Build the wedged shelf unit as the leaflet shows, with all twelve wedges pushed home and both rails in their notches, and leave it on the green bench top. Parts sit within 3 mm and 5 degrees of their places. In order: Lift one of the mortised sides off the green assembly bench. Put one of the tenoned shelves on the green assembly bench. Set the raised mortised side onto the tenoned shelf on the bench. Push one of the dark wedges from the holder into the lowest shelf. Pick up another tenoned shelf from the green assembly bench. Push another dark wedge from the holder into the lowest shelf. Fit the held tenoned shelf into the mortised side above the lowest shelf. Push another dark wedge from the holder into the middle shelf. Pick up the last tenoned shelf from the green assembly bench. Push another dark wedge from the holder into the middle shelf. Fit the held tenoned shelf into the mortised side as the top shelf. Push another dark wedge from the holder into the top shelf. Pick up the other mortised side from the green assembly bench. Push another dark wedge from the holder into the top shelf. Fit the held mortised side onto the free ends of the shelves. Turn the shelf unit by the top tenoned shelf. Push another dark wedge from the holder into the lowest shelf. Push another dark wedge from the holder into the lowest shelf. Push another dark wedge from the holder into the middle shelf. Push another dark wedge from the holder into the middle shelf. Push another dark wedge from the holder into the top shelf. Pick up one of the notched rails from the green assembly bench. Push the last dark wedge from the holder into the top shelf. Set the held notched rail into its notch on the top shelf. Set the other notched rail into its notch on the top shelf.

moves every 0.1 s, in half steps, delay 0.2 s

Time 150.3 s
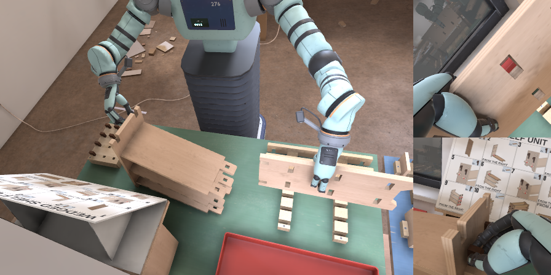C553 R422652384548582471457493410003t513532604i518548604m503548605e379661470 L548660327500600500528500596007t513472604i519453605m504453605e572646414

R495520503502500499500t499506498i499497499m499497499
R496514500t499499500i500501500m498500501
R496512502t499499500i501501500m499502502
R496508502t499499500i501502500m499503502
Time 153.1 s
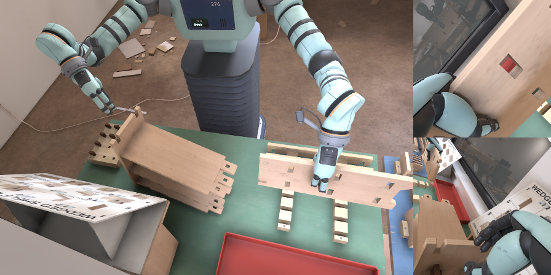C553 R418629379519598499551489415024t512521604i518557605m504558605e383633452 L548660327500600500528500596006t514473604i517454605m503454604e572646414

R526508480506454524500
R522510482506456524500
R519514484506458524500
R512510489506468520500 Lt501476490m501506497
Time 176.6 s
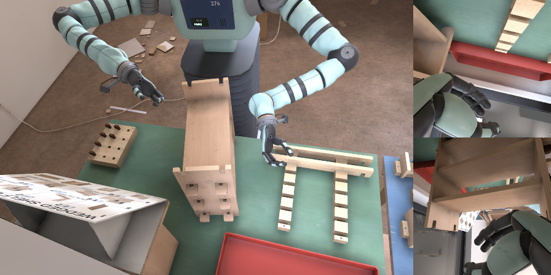C553 R445629378543467416565576504026t513520604i518558605m503558605e369606470 L537677356561488422565452559020t513477605i518444605m504445605e591654429

R512560476480446544500 L521514528524472560500
R519562475482444543500 L522514525524472560500
R524558472482442540500 L523514522524470560500
R528554472485442537500 L524514521523470558500
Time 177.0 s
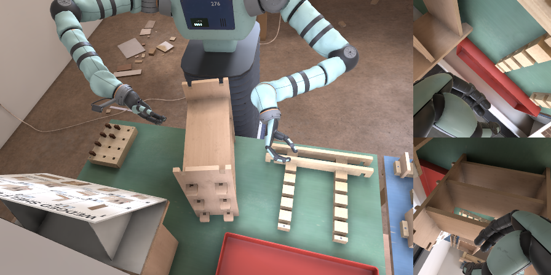C553 R448643374581475447533594506026t513520604i518558605m503558605e381602457 L542683362571533438570473566020t513477605i518444605m504445605e594658434

R532548475487448531500 L525514523523468558500e522500525
R528532481491462522500 L525514523523468558500
R520516487494474514500 L525512523523466558500
R509508495496486509500 L526510525522466556500
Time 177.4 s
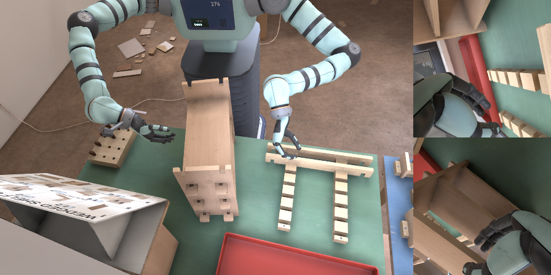C553 R455656369599495487505600502026t513520604i518558605m503558605e398609443 L547688367558572463561491578020t513477605i518444605m504445605e599659440

R503500501 L526508525522468556500
L525504523522470556500
L523504522520472553500
R499498503 L518502518515478537500
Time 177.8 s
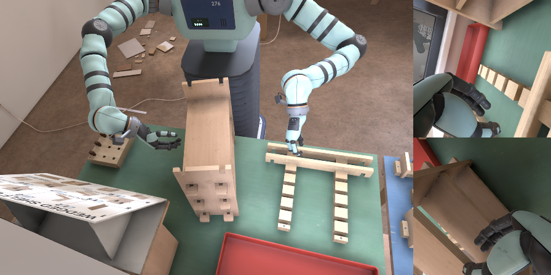C553 R457658367600500497500600500026t513520604i518558605m503558605e402611440 L551691373526596488542500591020t513477605i518444605m504445605e606658449

L513500512509486522500
L505498506504492512500
L500498504502496504500
hold
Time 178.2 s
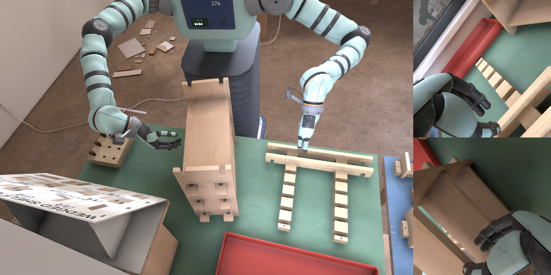C553 R457658367600500496500600500026t513520604i518558605m503558605e402611440 L554692376501600500528500596020t513477605i518444605m504445605e609657455

L499496503500500500500
hold
hold
hold
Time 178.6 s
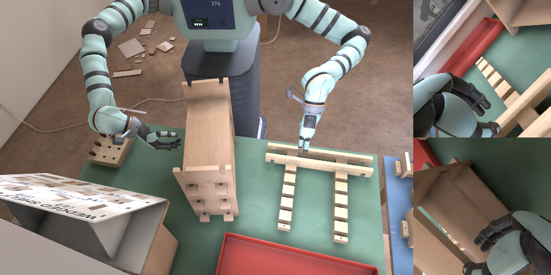C553 R457658367600500496500600500026t513520604i518558605m503558605e402611440 L554693376500600500527499596020t513477605i518444605m504445605e609657455

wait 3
R499496503
hold
hold
R517498507500498500500
R539498510500496500500
R551498508 L499496503
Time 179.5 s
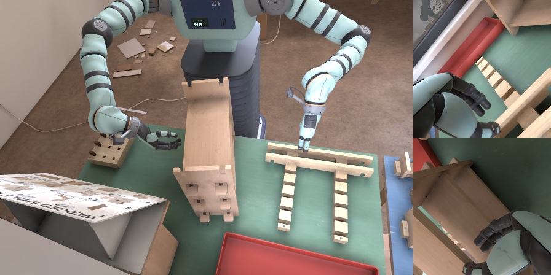C553 R458658367600500496500600500026t513520604i518558605m503558605e403611440 L554693376500600500527499596020t513477605i518444605m504445605e609657455

R554498504e531498486
R555496501
R553496502
R551496503
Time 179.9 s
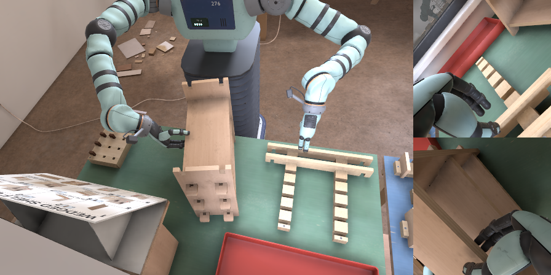C553 R469659368600500498500600500026t513520604i518558605m503558605e409610438 L554693376500600500527499596020t513477605i518444605m504445605e609657455

R545496504t500502500i500499500m500498500
R533496503t500504500i500497500m500495500
R521496503t500504500i500497500
R510496502t500504500i500497500m500495500
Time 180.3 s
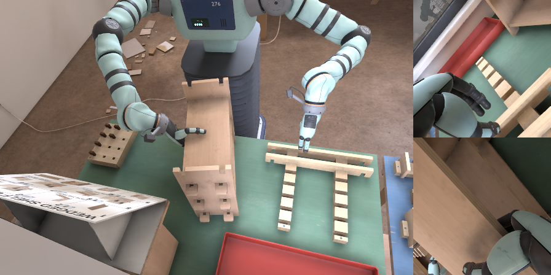C553 R480658368600500498500600500024t513521604i518558605m503557605e414610437 L554692376500600500527500596020t513477605i518444605m504445605e609657455

Rt500503500i500497500m500495500
Rt500503500i500497500m500495500
Rt500503500i500496500m500495500
Rt500503500m500495500
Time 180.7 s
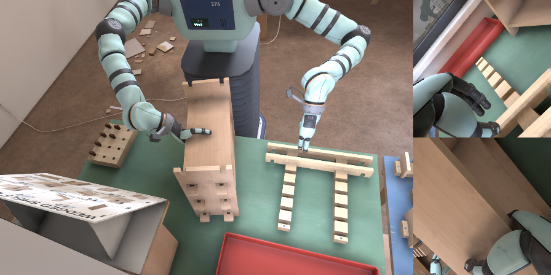C553 R482658368600500498500600500015t513525604i518554605m503551605e415610436 L554692376500600500527499596020t513477605i518444605m504445605e609657455

Rt500504500i500496500m500500499
Rt500499500i500496500m500501499
Ri500496500
Rt500502500i500501500m500499500
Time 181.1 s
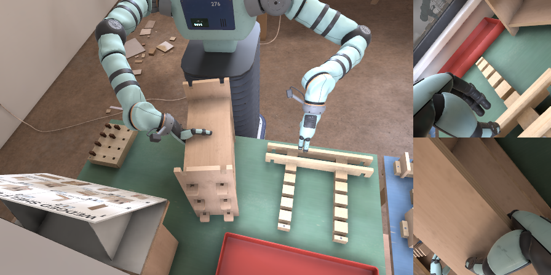C553 R482658368600500498500600500010t513527605i518550605m503549605e415610436 L554693376500600500527499596020t513477605i518444605m504445605e609657455

Rt501515496i499493497m500495498
Rt503526489i499485493m501491496
R502486504t504532484i499480490m501489495
R500476504
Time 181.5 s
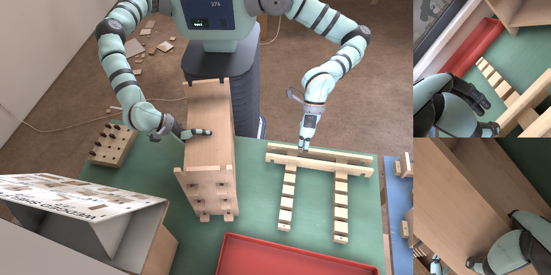C553 R482658368600500498500600500007t513529604i517548605m503549605e415610436 L554692376500600500527499596020t513477605i518444605m504445605e609657455

R497470508500506500500m500488494
R494468514500512500500t503528485i499478489
R489476523499522498500t504527486m501486493
R488480529498530501500e463454524
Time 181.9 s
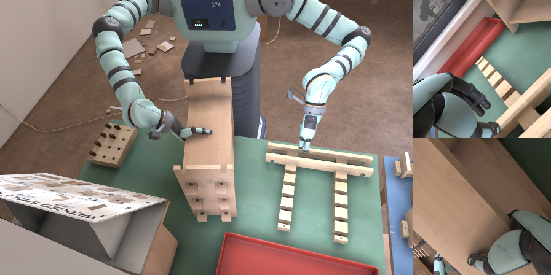C553 R482655368600500493500600501006t512531604i517550605m503550606e411606438 L554693376500600501527499596020t513477605i518444605m504445605e609657455

R488486529500532500500e469456523
R488490524500532500500
R489494522501532502500
R487492518501532502500
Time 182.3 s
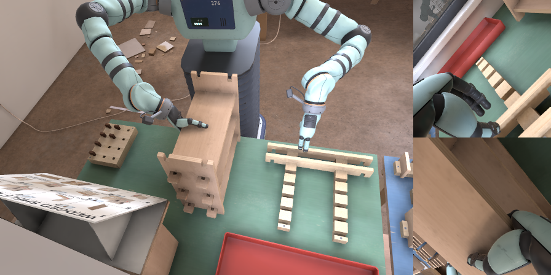C553 R479654372595499470501600500006t513531604i517550605m506550606e403597443 L554692376500600501527499596020t513477605i518444605m504445605e609657455

R486490516500532500500
R486492516500532500500
R488492515498532501500
R487492514500532500500
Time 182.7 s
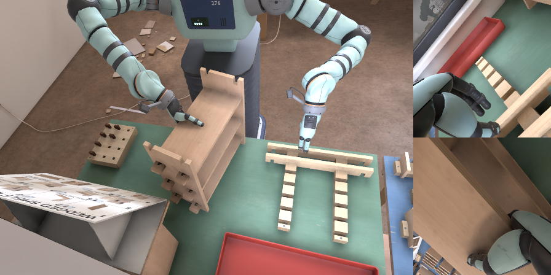C553 R476654374585500447501600501006t513531604i517550605m506550606e400591447 L554693376500600501527499596020t513477605i518444605m504445605e609657455

R485490510501532502500
R485492505501532502500m498485492
R484492504500534500500
R486492503500534500500
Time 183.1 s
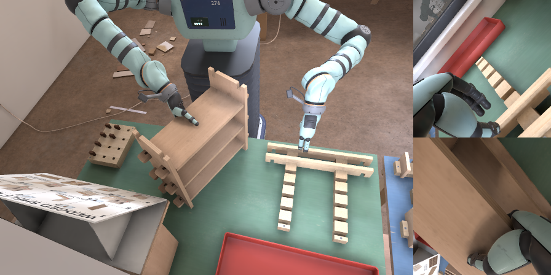C553 R472654375569500428500600501006t513531604i517550605m504550605e401586449 L554693376500600501527499596020t513477605i518444605m504445605e609657455

R483492502500532500500m504487493
R482492500500532500500e523490497
R483492497501532502500
R483492493501534502500
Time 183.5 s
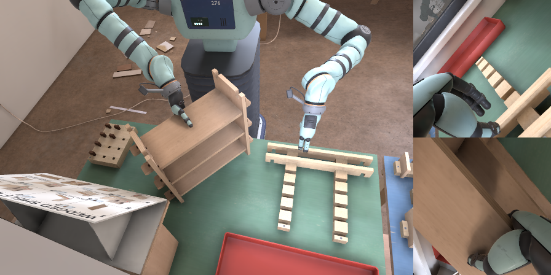C553 R468654374549500413501600500006t513531604i517550605m501550605e405583449 L554693376500600501527499596020t513477605i518444605m504445605e609657455

R484490490498534501500
R484492490498532501500
R481490489500532500500
R479490486500534500500
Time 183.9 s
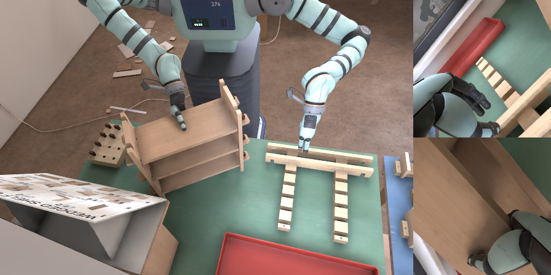C553 R464654371525500403500600500006t513531604i517550605m502550605e413580448 L554693376500600501527499596020t513477605i518444605m504445605e609657455

R480492483500534500500
R481492480500534500500t503526486m502485493
R480492479500532500500
R479494481500530500500
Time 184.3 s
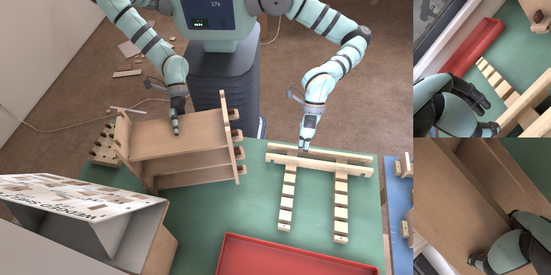C553 R458654367500500400500600500006t513531604i517550605m501550605e422579446 L554693376500600501527499596020t513477605i518444605m504445605e609657455

R486500489500520500500
R494508496500510500500
R498512501
R499512503
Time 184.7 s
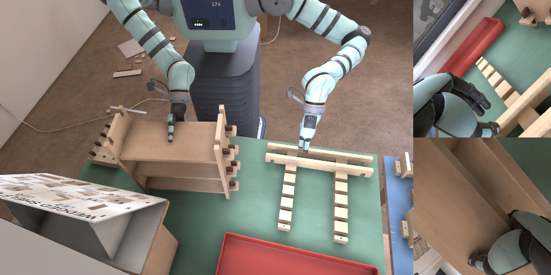C553 R455656363484500401500600500006t512531604i517550605m500550605e428581444 L554693376500600501527499596020t513477605i518444605m504445605e609657455

R498504505
R498500505
hold
Rt503528486i499480490
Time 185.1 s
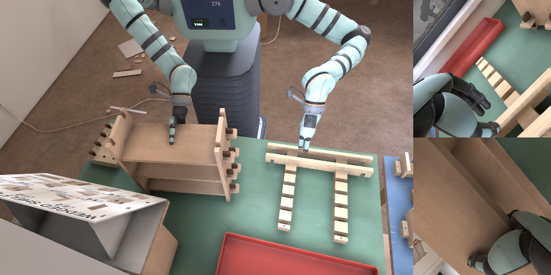C553 R455658364484500401500600500006t512530604i517548605m500549605e428583443 L554692377500600500527500596020t513477605i518444605m504445605e609657455

R498500501t502522490i500485493m503489494
Rt500508497i499495498m501497498
R496500502t500500499i499501500m500501500
Rt500499500i499502500m499502500
Rt500499500i499502500m499502500
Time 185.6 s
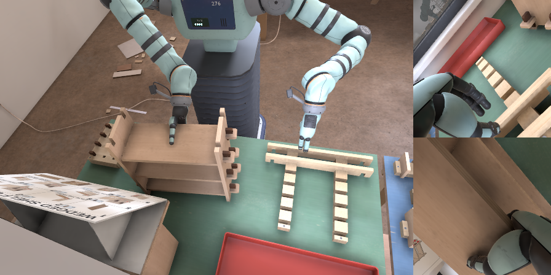C553 R455658364484500401500600500007t512528604i518548605m500549605e428583443 L554693377500600500527500596020t513477605i518444605m504445605e609657454

Rt500499500i499502500m500502500
Rt500496500i499506500m500506500
Rt501492500i500507500m501508500
Rt501494500i501506500m502506500
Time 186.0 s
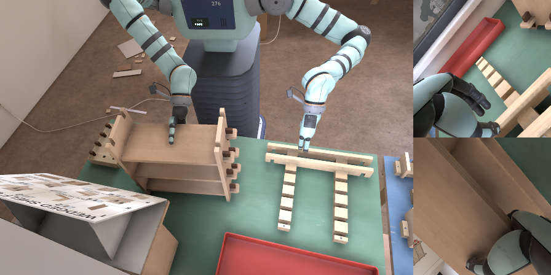C553 R455658364484500401500600500014t512526604i517552605m500552605e428583443 L554693377500600500527500596020t513477605i518444605m504445605e609657454

hold
Rm502501500
hold
hold
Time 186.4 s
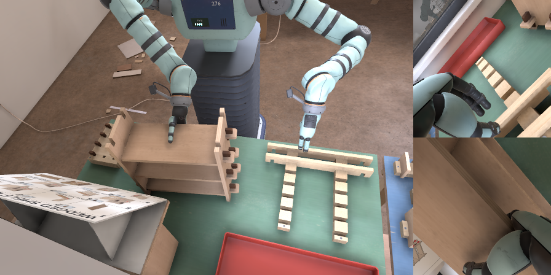C553 R455658364484500401500600500026t513520604i518558605m502558605e428583443 L554693377500600500527500596020t513477605i518444605m504445605e609657454

Rm501500500
R498498505
R502498526
R507498553
R512498581
R512498599t500502500i500499500m500498500
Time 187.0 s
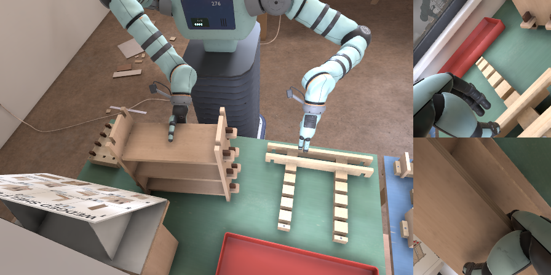C553 R455658367484500401500600500026t513520604i518558605m503558605e428581444 L554693376500600501527499596020t513477605i518444605m504445605e609657454

R488498596t500503500m500499500
R457500583t501513497i500493498m500497499
R427500560t500501500i500500501m500500501
R413500540t501510498i500494499m500496499e418500519
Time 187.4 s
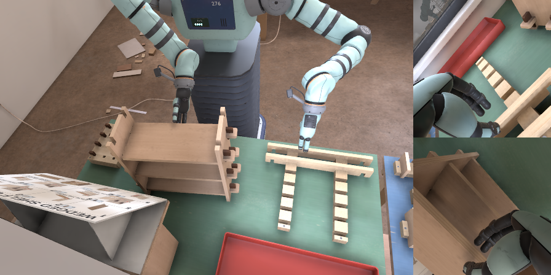C553 R455658386484500401500600500023t513522604i518557605m503557605e424575449 L555693377500600500527500596020t513477605i518444605m504445605e609657454

R426500526t500496502i500502501m500499501e416514516
R452500516t500504499i500496499m500498499e431520510
R478498509t499494502i500503501m500501501e462514506
hold
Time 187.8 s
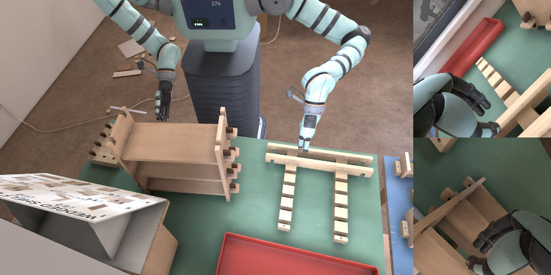C553 R439658394484500401500600500014t513527604i518554605m503555605e407576452 L554692376500600500527499596020t513477605i518444605m504445605e609657454

Rt500495501
Rt500498500i500501500
hold
R498500505501502497500
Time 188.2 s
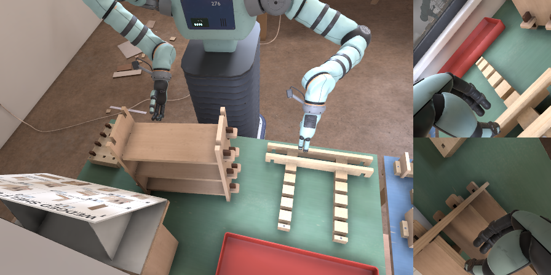C553 R438658394484500401500600500020t513523605i518556605m503556605e406577453 L554693376500600500527500596020t513477605i518444605m504445605e609657455

R505508506503504492500
R515520508506504486500e489526488
R524530512510508479500e480538483
R531538516514512470500e475550481
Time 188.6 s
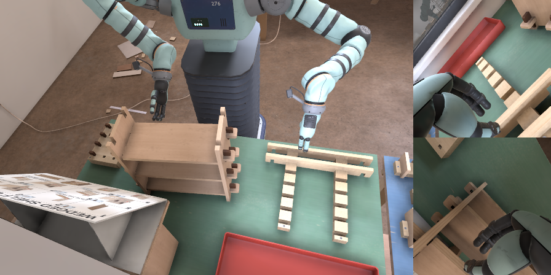C553 R439660395482503402504600502020t513523605i518556605m503556606e405579451 L554692377500600500527500596020t513477605i518444605m504445605e609657454

R539546519517514462500e468562481
R543548523520518456500e466576481
R548550527525524452500e462584483
R549548529530530444500e457598490
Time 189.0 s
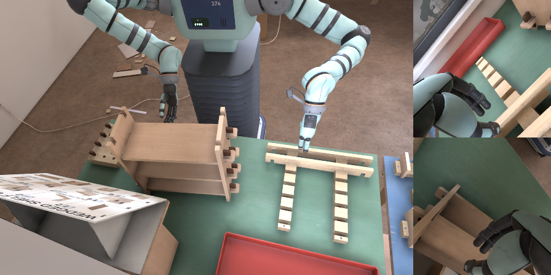C553 R446670398475519405529595512020t513523605i518556605m503556606e399592447 L554693376500600500527499596020t513477605i518444605m504445605e609657454

R549542531532536439500e453606499
R544534529535542437500e449614510
R536526527540546433500e451620523
R523522522541552430500e449624537
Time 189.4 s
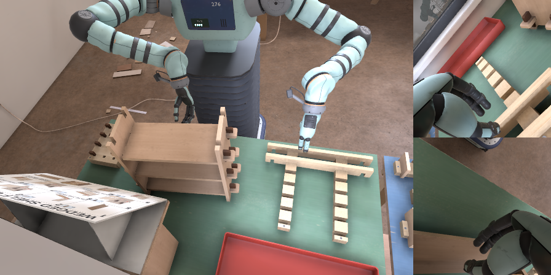C553 R457682405468553421568570519020t513523605i518556605m503556606e390614446 L554692376500600500527500596020t513477605i518444605m504445605e609657455

R507514514543556431500e453626553
R488510508545560430500e457626569
R466508504546566432500e459620583
R445508501547568433500e464612597
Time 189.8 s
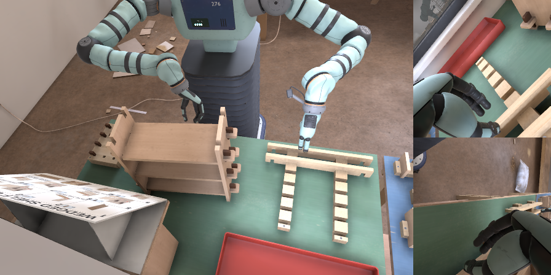C553 R461687410479588458597523500020t513523605i518556605m503556606e380641457 L554692376500600500527500596020t513477605i518444605m504445605e609657455

R422508501546570436500e470600609
R402512505543570440500e476586620
R385516512541570443500e483572625
R370518521538570447500e487556628
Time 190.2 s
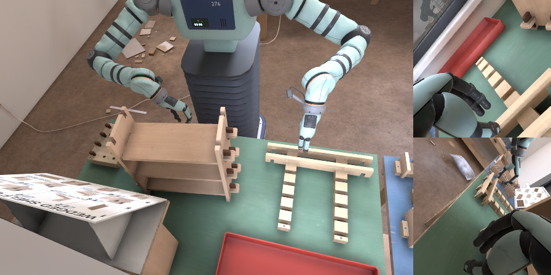C553 R449690411514599495586485451020t513523605i518556605m503556606e373662480 L554692376500600500527500596020t513477605i518444605m504445605e609657455

R362520532535568451500e493542627
R360520542532564457500e497528623
R363516552527560464500e502514614
R368512558522556469500e504502606
